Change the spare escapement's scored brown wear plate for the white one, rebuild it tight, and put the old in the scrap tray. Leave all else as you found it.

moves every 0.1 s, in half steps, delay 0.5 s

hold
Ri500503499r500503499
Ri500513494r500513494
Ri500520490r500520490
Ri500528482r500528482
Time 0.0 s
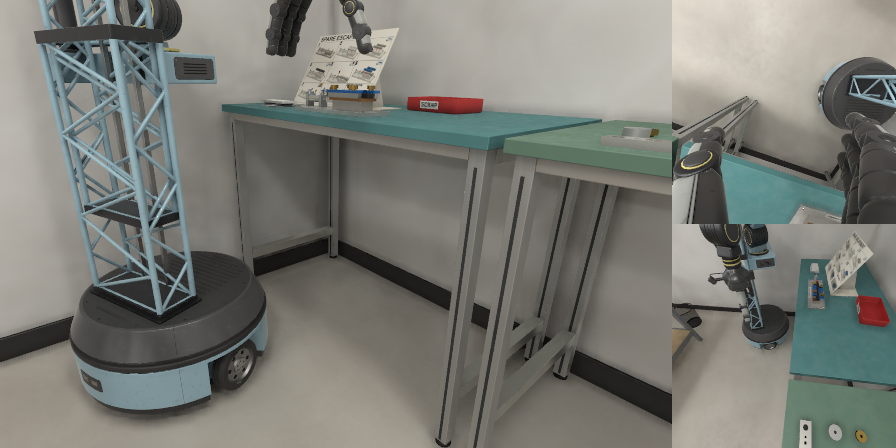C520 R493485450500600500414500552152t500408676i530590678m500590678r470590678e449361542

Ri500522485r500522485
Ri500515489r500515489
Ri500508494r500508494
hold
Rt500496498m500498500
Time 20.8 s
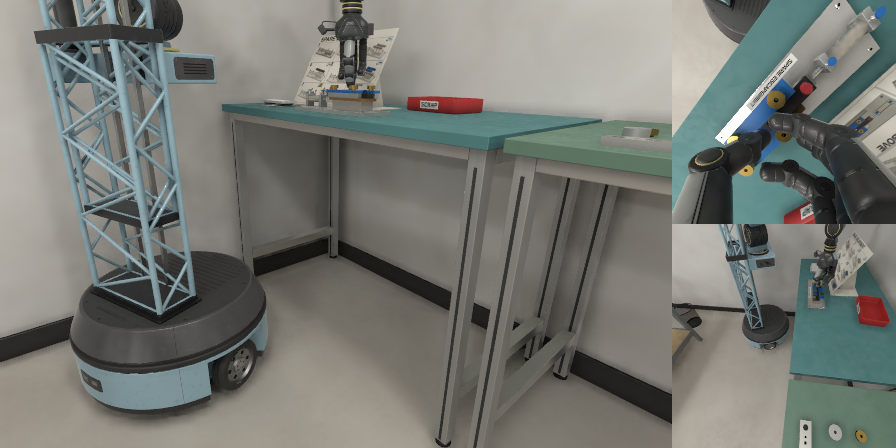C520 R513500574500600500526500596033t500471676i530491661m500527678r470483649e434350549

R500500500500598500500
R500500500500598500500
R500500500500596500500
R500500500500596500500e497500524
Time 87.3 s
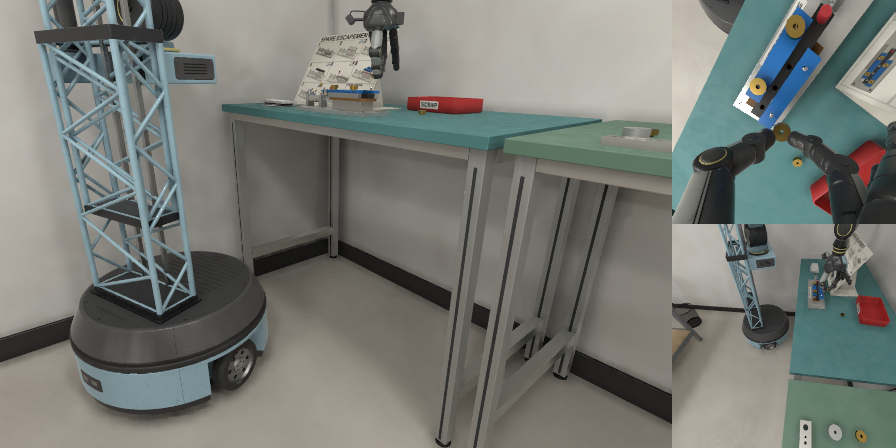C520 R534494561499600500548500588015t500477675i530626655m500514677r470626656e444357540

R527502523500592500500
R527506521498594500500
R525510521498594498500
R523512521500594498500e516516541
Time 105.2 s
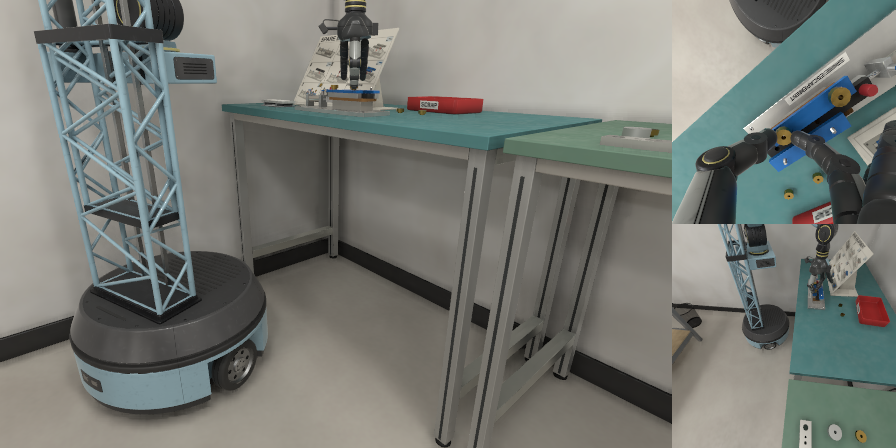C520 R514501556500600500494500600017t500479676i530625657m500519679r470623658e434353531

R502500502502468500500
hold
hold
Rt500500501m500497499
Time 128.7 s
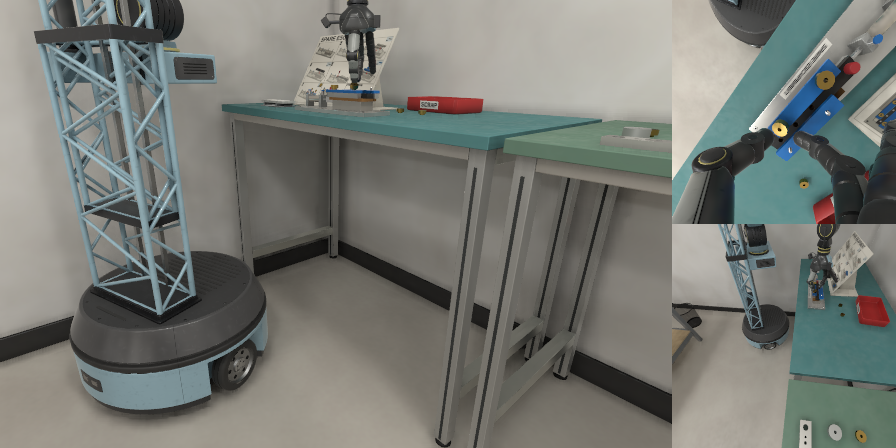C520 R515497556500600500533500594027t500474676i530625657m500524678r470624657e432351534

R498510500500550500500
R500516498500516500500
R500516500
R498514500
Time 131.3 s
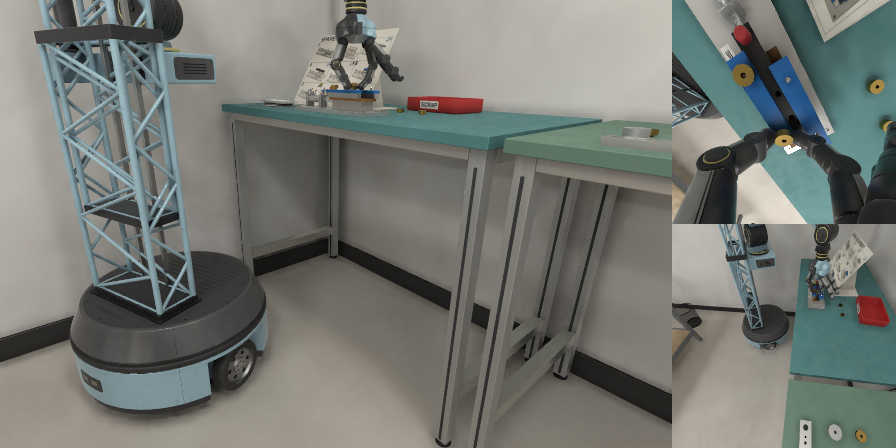C520 R514502555500600500599500511020t500478677i530626655m500520680r470626655e434351545

hold
R500500500500496500500t500514494
R500500500500468500500
R500500500498438500500t500514496e501504472
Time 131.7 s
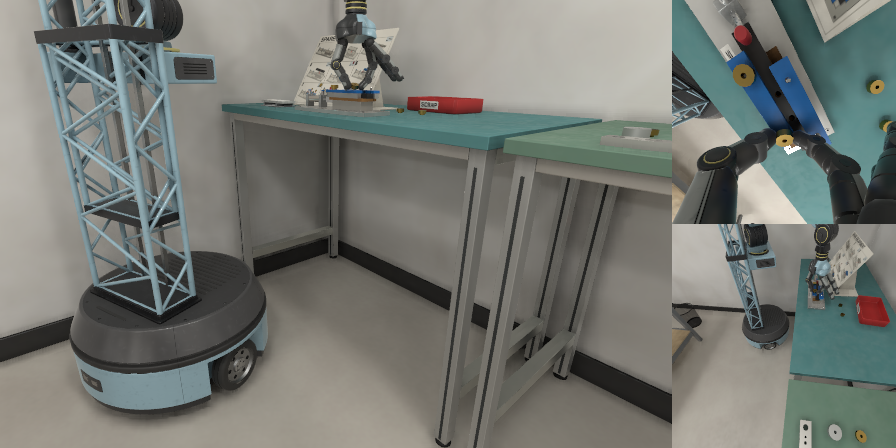C520 R514502555500600500599500511019t500479676i530626655m500520680r470626655e434351545

R498500500498422500500
R498500500500420500500t500514497
R498500500500420500500t500514497
R500500500500420500500
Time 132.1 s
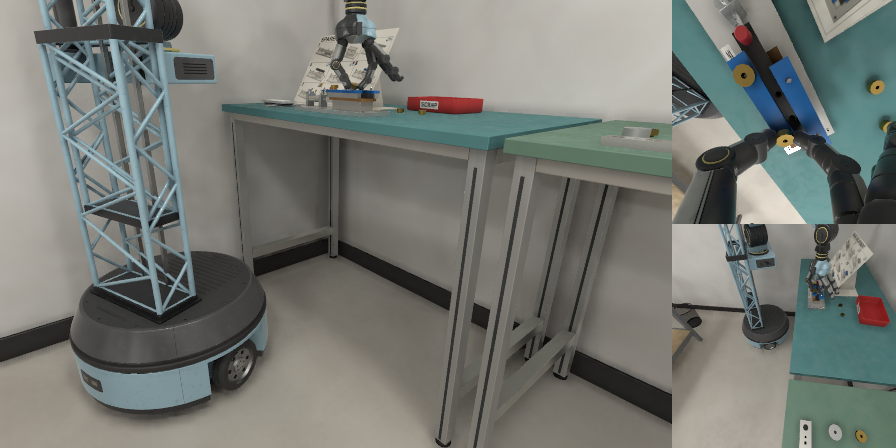C520 R514503555500600500599500512018t500479675i530626655m500520680r470626655e434351545

R500500500500420500500
R500500500500424500500
R498500498500452500500
hold
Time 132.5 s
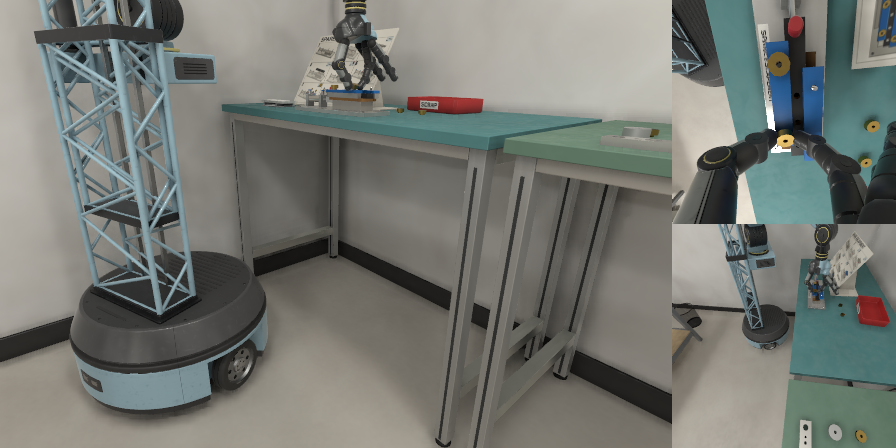C520 R514503555500600500581500559018t500480676i530626655m500521680r470626655e434351539

R498500500
hold
hold
hold
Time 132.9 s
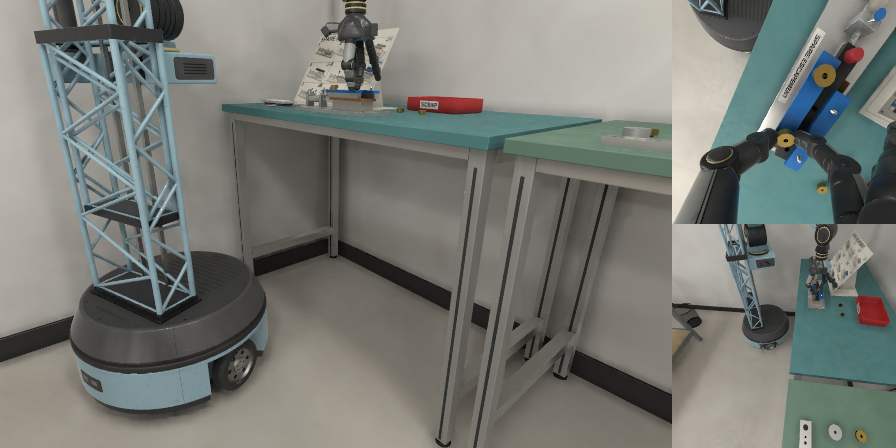C520 R514502555500600500535500594018t500480677i530626655m500521680r470626655e434353533

R500498500500500502500
hold
R500496500
hold
R498494500
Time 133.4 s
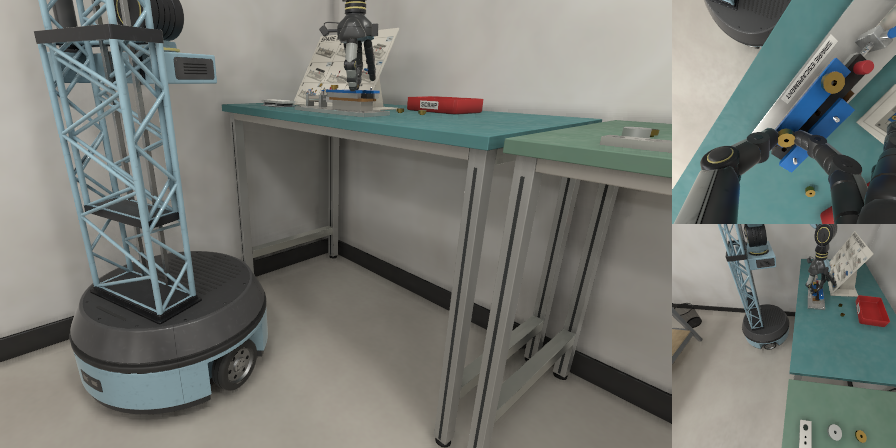C520 R514502555501600500528500596018t500481677i530626655m500522680r470626655e434353532

hold
R498496500
R500496500
R500494500
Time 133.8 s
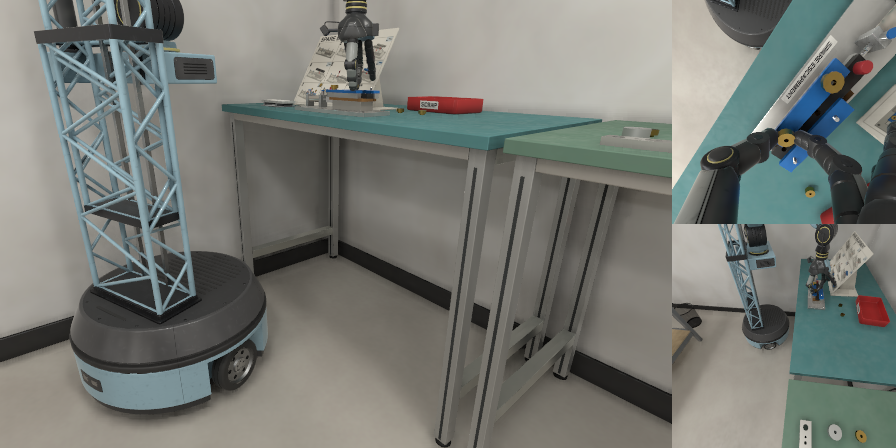C520 R514502555500600500528500596018t500481677i530626655m500522680r470626655e434353532

R500494500
R500492500
R500490500
R500486500
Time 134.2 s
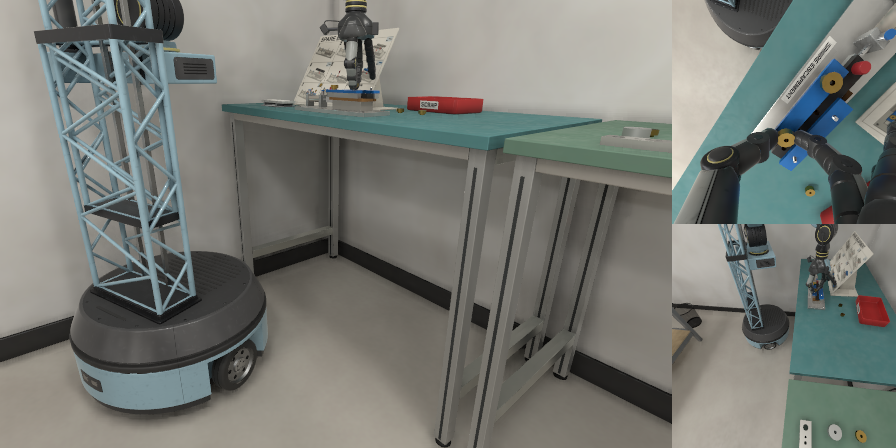C520 R514501555500600500528500596018t500481677i530626655m500522680r470626655e434352532

R500484500
R500486500
R498490500
R500492500
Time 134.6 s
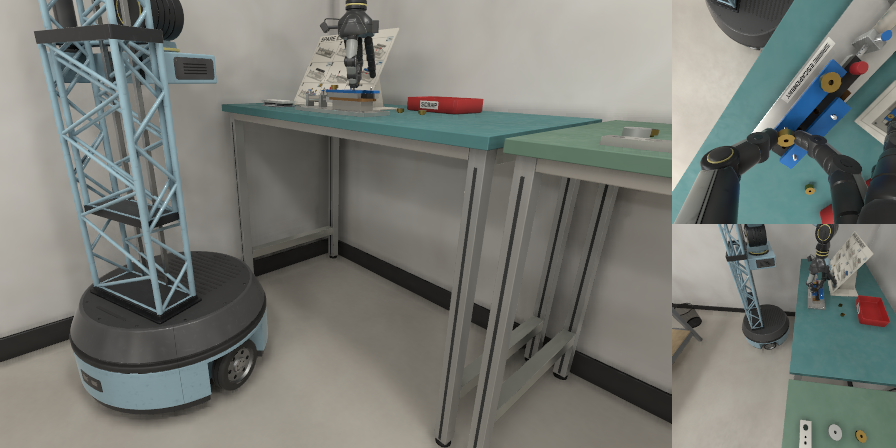C520 R514500555500600500528500596018t500481677i530626655m500522680r470626655e433352532

hold
hold
hold
R508492500500510500500
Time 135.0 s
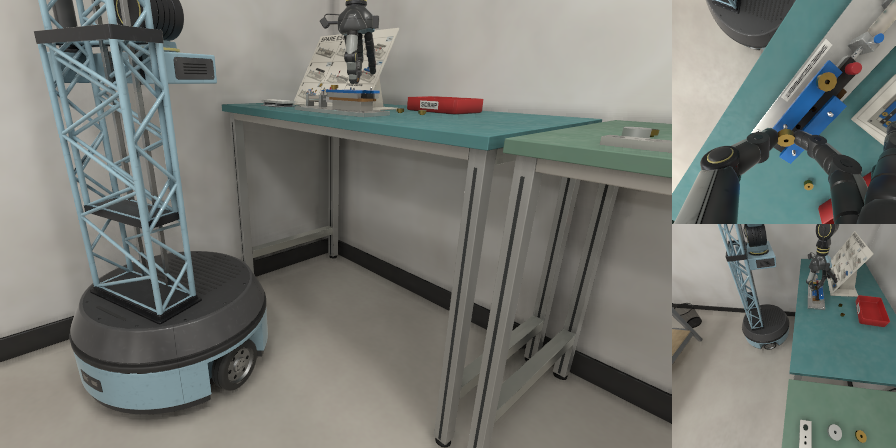C520 R514497555500600500528500596018t500481677i530626655m500522680r470626655e431351533

R520486501500524500500
R540488502500552500500e518508511
R556496502500578500500e533516517
R566500501500592500500e541520526
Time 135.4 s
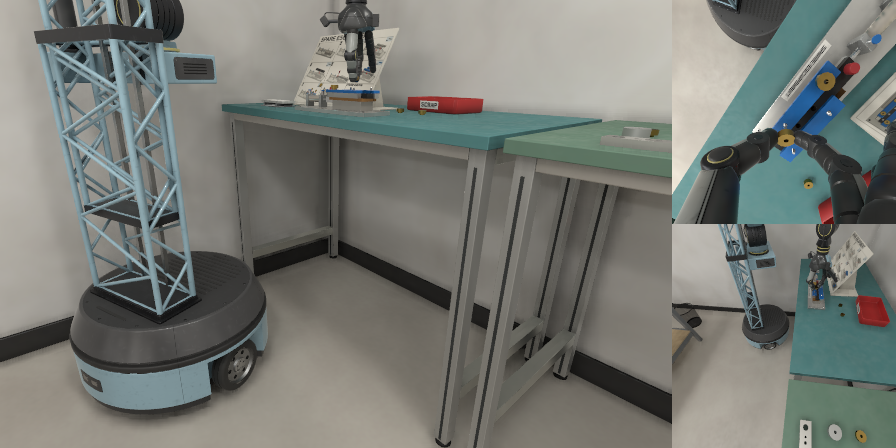C520 R514496555500600500528500596018t500481677i530626655m500522680r470626655e431351533

R568500503500596500500e543520532
R566500503500596500500e543522534
R568500503500596498500e541524536
R566500503498596498500e541524536
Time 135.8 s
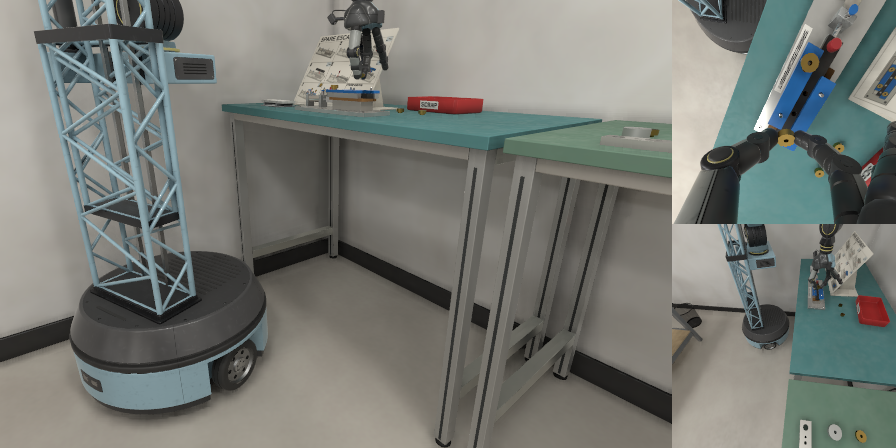C520 R522494555500600500559500581018t500481677i530626655m500522680r470626655e435352535

R566498503498596500500e541526538
R568500503500594500500
R566508503500594498500
R564514502500596498500
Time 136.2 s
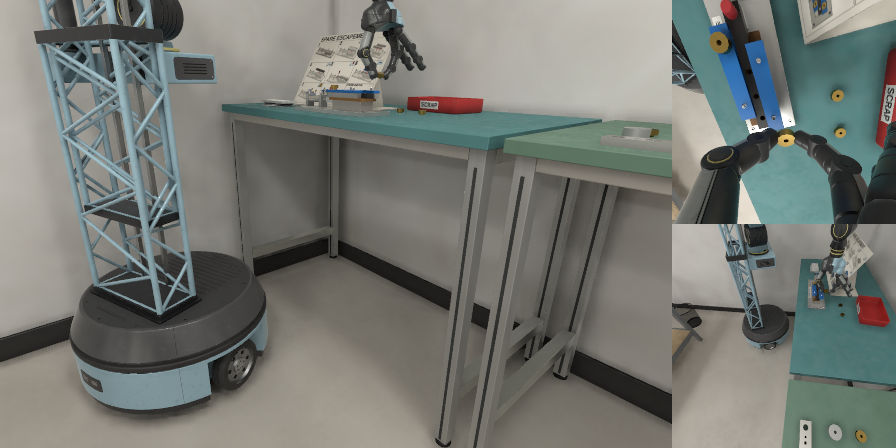C520 R536495555499600500597501523018t500481677i530626655m500522680r470626655e444357542

R558532502500586498500
R550556502498566498500
R534578501498542498500
R516590501500518498500e542546502
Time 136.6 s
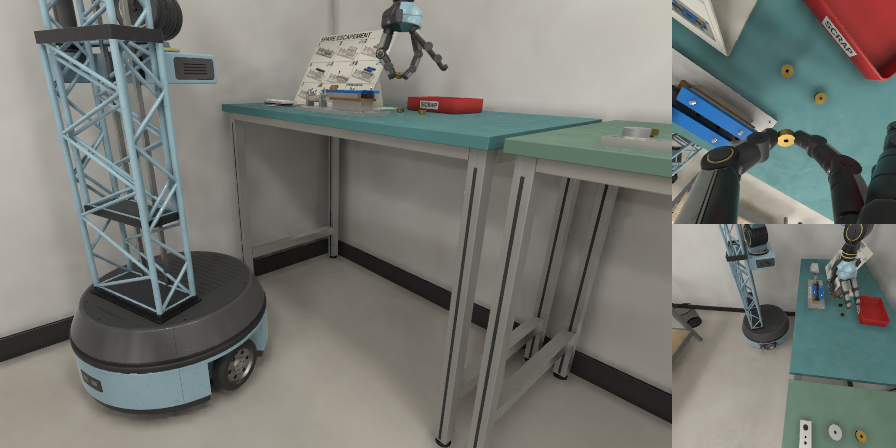C520 R550495556499600500590501455018t500481677i530627655m500522680r470626655e453364550

R504582500500504498500e532538493
R500558498
R500532502
R498514500
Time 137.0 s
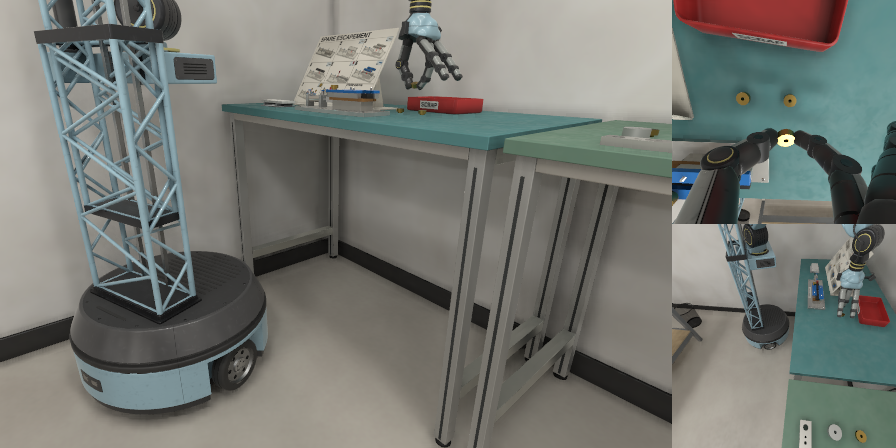C520 R560503556499600500559500419018t500481677i530627655m500522680r470626655e461371555

R498506498
hold
hold
R500500502
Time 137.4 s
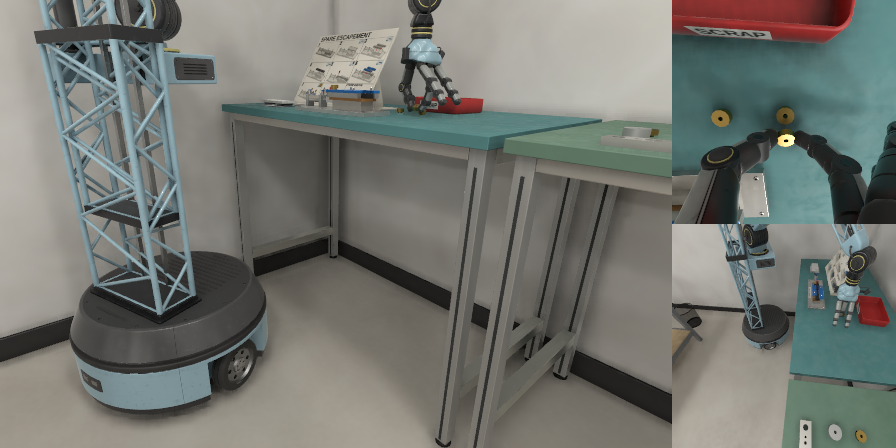C520 R561518556499600500555500417018t500481677i530627655m500522680r470626655e468379556

hold
hold
R500502500
R500504500
R498504500
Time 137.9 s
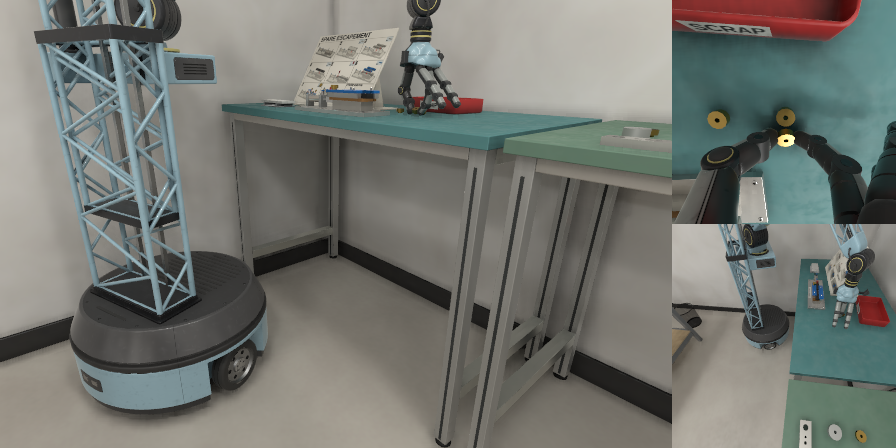C520 R561519556500600500556500417018t500481677i530627655m500522680r470626655e469380556

hold
hold
Rt500499499m500497499
Rt500499500m500499500
Rm500501500
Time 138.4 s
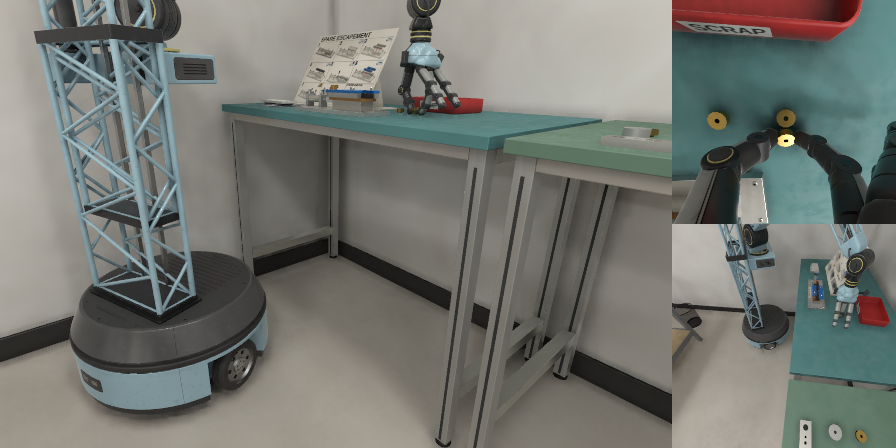C520 R561519556500600500556500417018t500481677i530627655m500522680r470626655e469380556

hold
Rt500500499m500501500
R500506500t500499500m500502500
Rt500495500m500505500
Rt500490499i500499501m500508499r500499501
Rt500488499m500509499
Rt500488499m500508499
R498502500i500499501r500499501
Rt500497500m500501500
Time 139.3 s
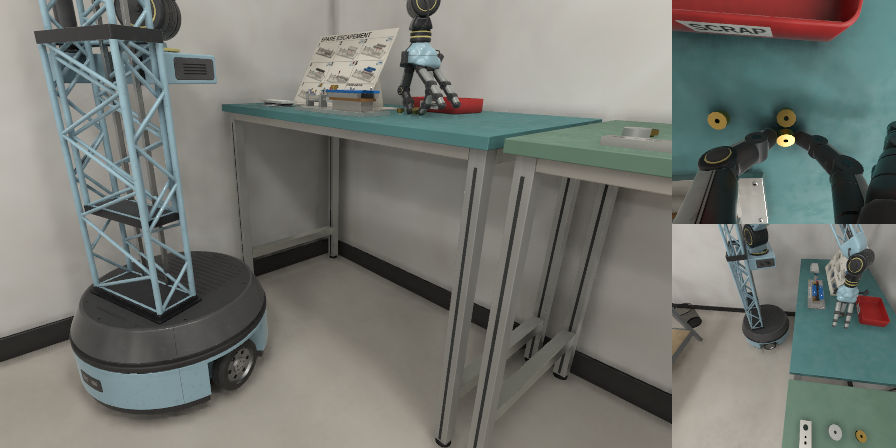C520 R561520556500600500556500417021t500479677i530627655m500523679r470626655e469380556

Rt500504500i500498502m500494499r500498502
Rt500518495i500495504m500474491r500494505
Rt500531489i500493506m500456480r500493506
Rt500535484i500493506m500453474r500493506
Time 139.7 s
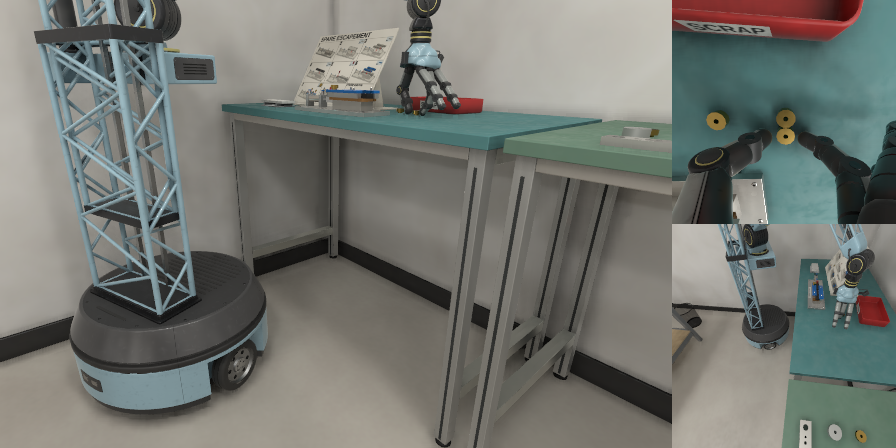C520 R561520556500600500556500417037t500470675i530626656m500530678r470626656e469381556

Rt500525490i500492506m500468484r500492506
R500498500t500521492i500492506m500474489r500492506
R500496502t500511497i500492506m500482493r500492506
R500486502t500501501i500492505m500488495r500492505
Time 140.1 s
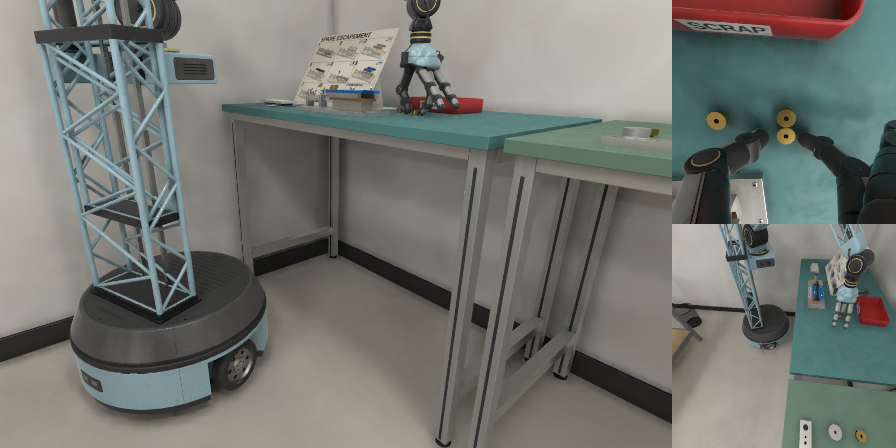C520 R561520556500600500556500417030t500471675i530624658m500524676r470624658e469380556

R500462500t500494503i500492505m500496498r500492505
R500432500t500491504i500492505m500505501r500492505
R496408502t500491503i500493504m500510503r500492505
R488392504i500501499r500501499
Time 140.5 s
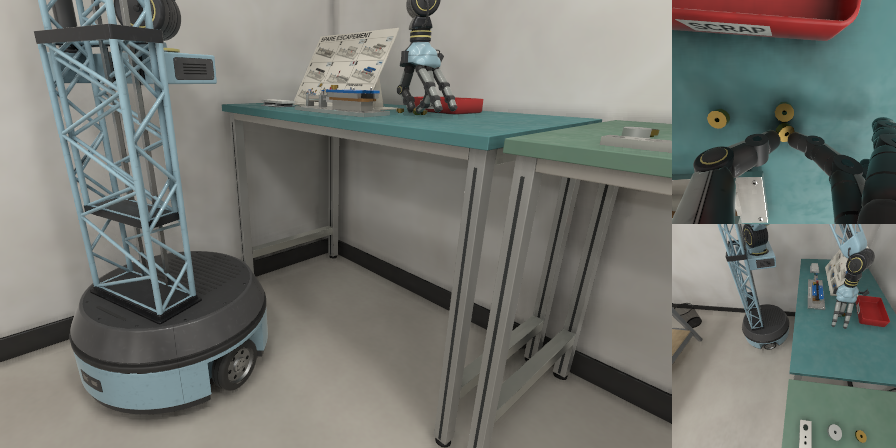C520 R561519556500600500556500417008t500484671i530614665m500516674r470614665e469380556

R460400510500518500500t500495501i500516489m500507502r500518488
R423426519500550502500t500496501m500504501r500519487e425430523
R393458530500574502500i500516489r500515489e419430533
R381484533500582502500i500510492r500506495
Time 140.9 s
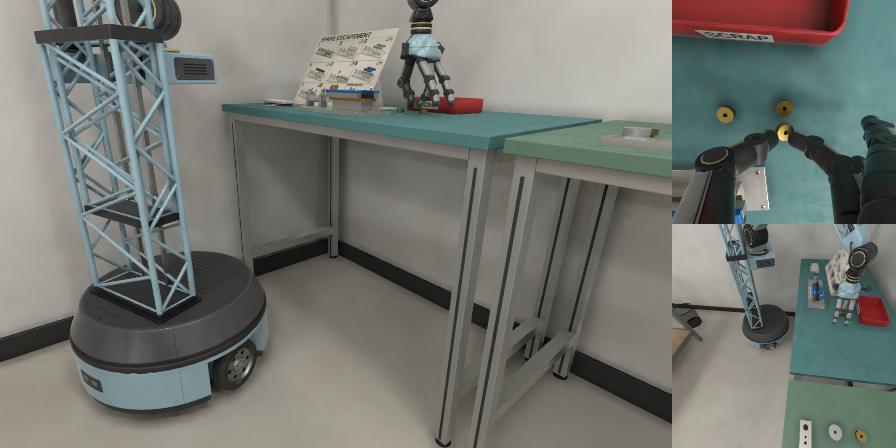C520 R561509556500600500556500417015t500478674i530604672m500517675r470604672e464374556

R375498535500582502500m500501500r500508493
R373500535500584502500i500503497
R373500533500582502500r500504496
R377500533500580502500
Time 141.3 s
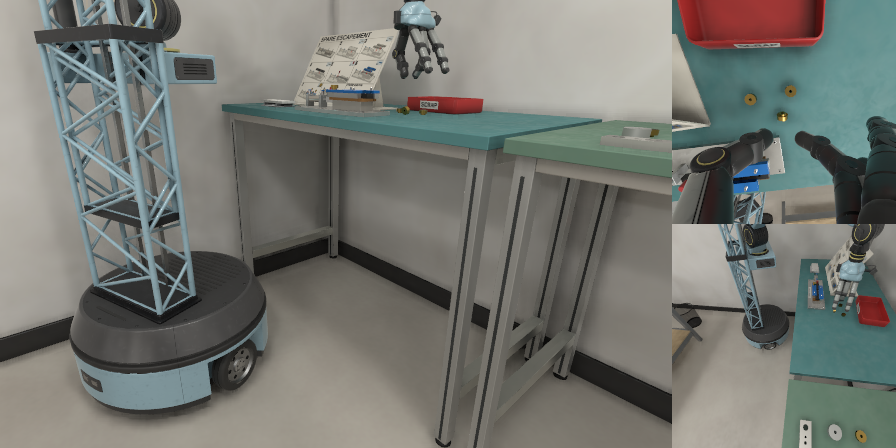C520 R550491559501600500535500406030t500473676i530617664m500526678r470618663e449360561

R387504530500572502500i500503497
R403510526500560502500
R429518517500540502500e466486503
R466526509500520502500
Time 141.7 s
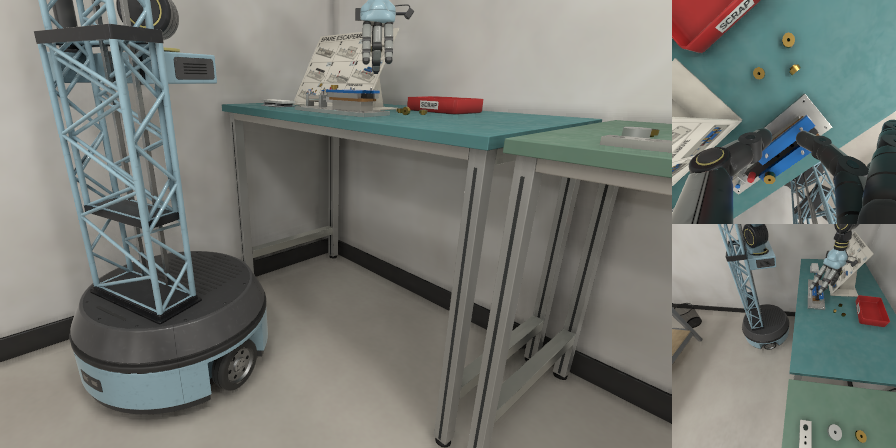C520 R527490565501600500484500401032t500472676i530624658m500527678r470624658e435351567

R492526502
R500520502
R500512500
R500508500
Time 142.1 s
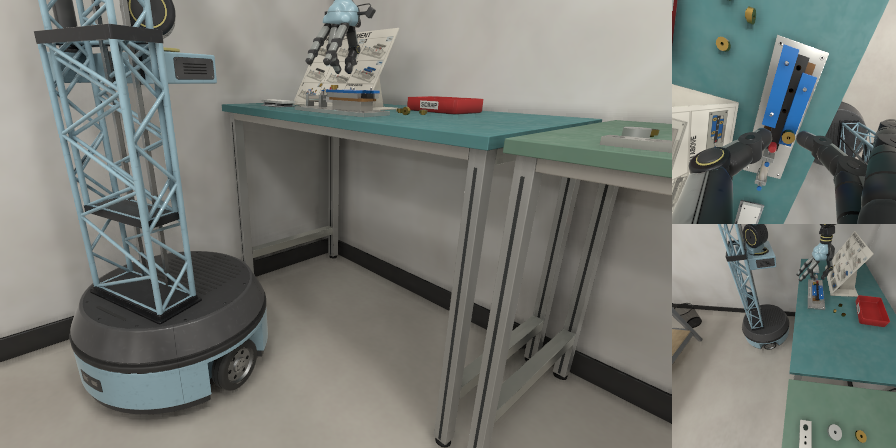C520 R502491572501600500434501425032t500471676i530622659m500527678r470624657e417343572

hold
hold
hold
R500510500t500501500i500503498m500498500
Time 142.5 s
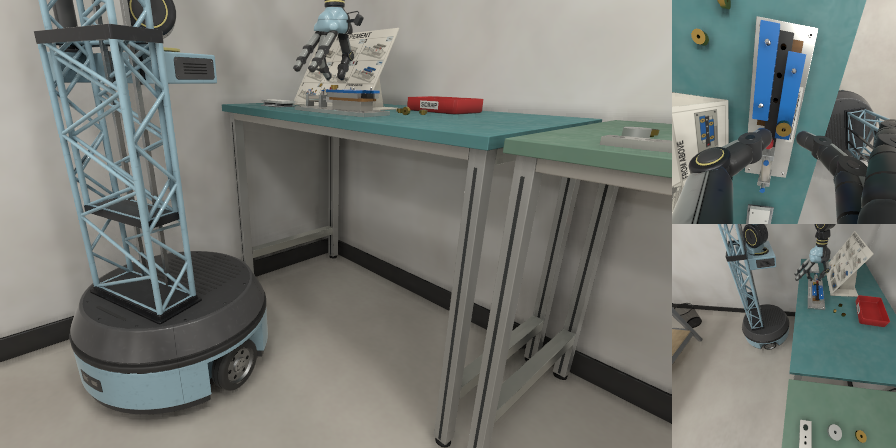C520 R500496573500600500430500429032t500471676i530622659m500527678r470625657e419344572

R500520500i500504496
R500524500i500502498
R500522500
R500514500
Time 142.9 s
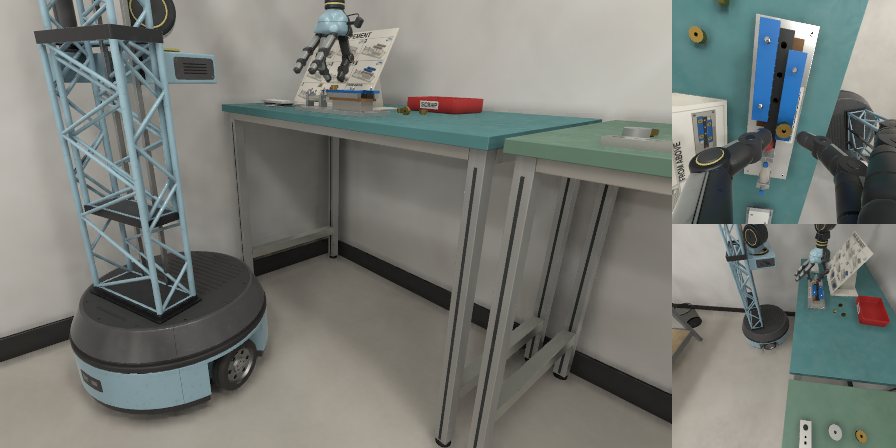C520 R500497573500600500430500428032t500471676i530622659m500527678r470625657e420344573

hold
hold
hold
Rt500505500i500501499m500491500r500502499
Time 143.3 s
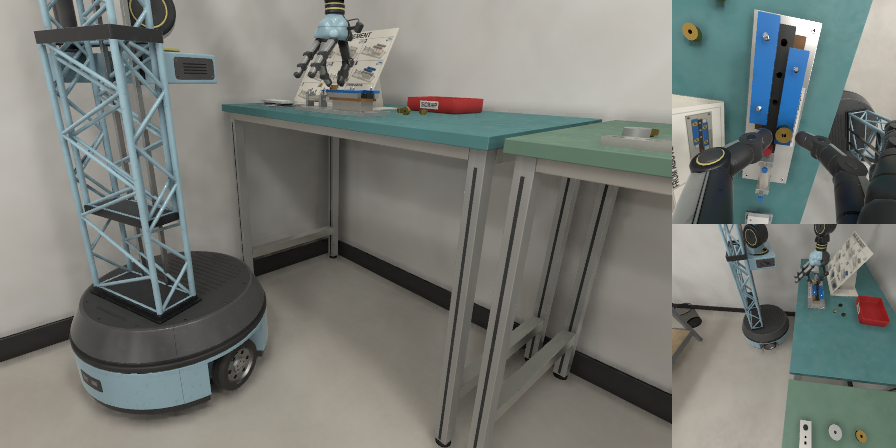C520 R500501573500600500430500428030t500472676i530625657m500525678r470625657e422345573

hold
hold
Ri500501499m500492499
Rt500503499m500489497
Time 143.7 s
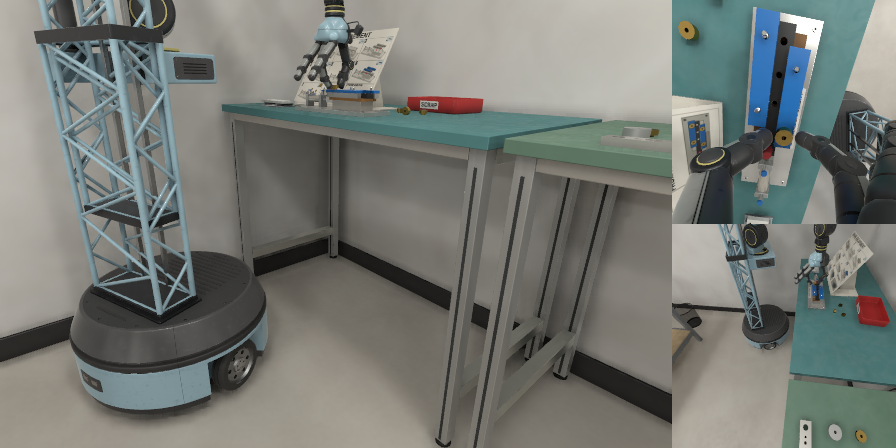C520 R500502573500600500430500428030t500472676i530625657m500525678r470625657e424346574

Rt500505499m500485496
Rt500506499m500483494
Rt500507498m500481492
Rt500508498m500480492
Rt500509497
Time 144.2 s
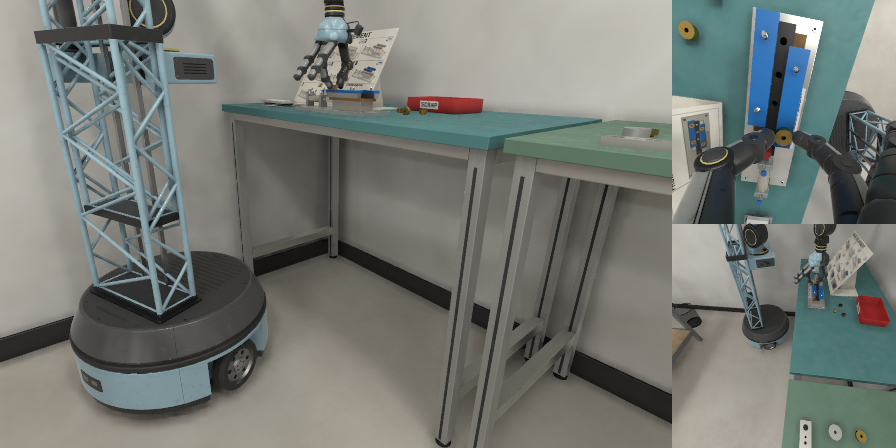C520 R500502573500600500430500428020t500476676i530626655m500519679r470625657e423346574

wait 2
R502500502500462500500
R502500502500422500500
R502500502500404500500
R502500502500402500500
R500500502500402500500
R500500502500402500500e503500466
R500500502500404500500
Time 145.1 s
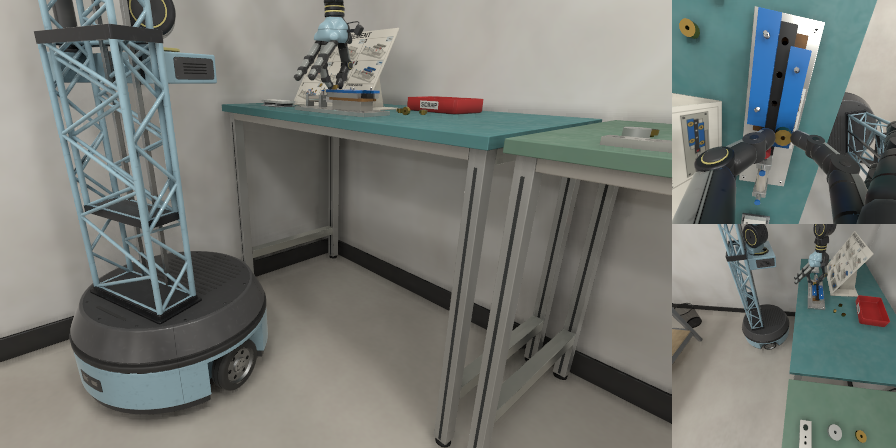C520 R500502573500600500444500417019t500477676i530626655m500519679r470625657e424346572

R500500502502404500500
R500500504502404500500
R500500502500404500500
R498500502500404500500
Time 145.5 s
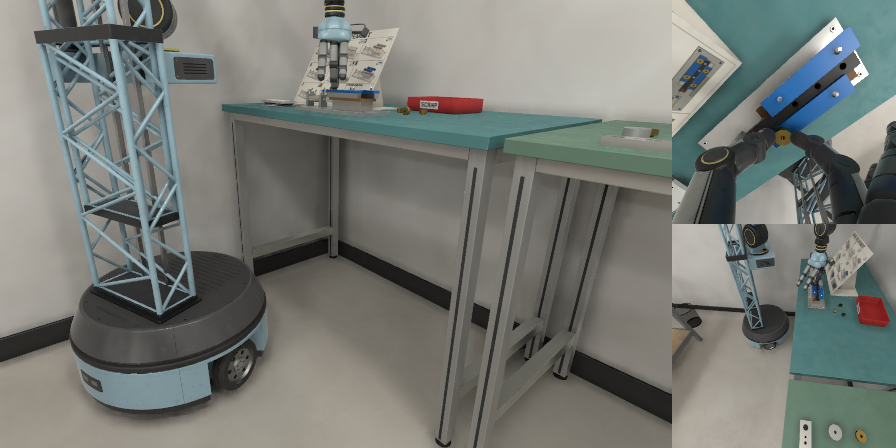C520 R500502573500600500502500400018t500477676i530626655m500518679r470625657e424345568

R498500502500404500500e505502466
R498500502500404500500
R498500502500404500500
R498500502500404500500
